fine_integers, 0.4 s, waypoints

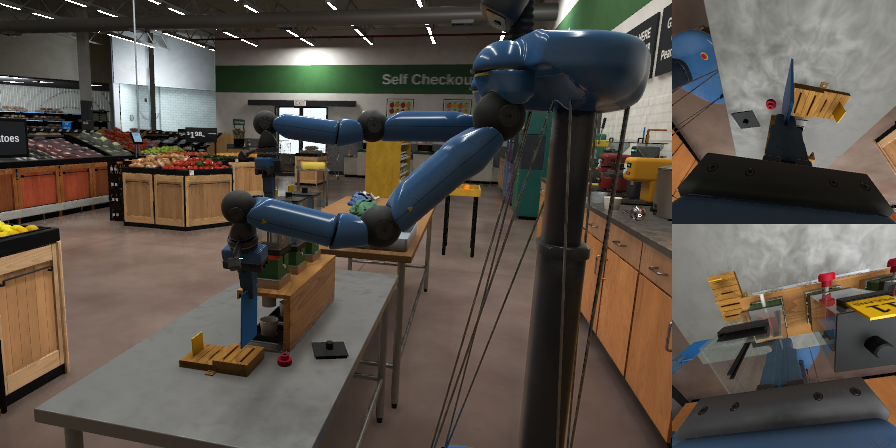R 716 -3 435, -6 0 -100, -1 -100 0, 2. L 623 358 256, 2 -30 -95, 100 0 2, 3. Base. Camera 149 1434 634, 24 -96 -18, -97 -25 3
71627,-282,43454,-31372,93,1015,208,62342,35831,25644,20491,20513,-3000,274,0,0,0

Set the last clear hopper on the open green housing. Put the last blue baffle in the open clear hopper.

71535,-256,42493,-31402,88,916,0,62248,35768,25755,20490,20515,-3047,27,56,-50,-2
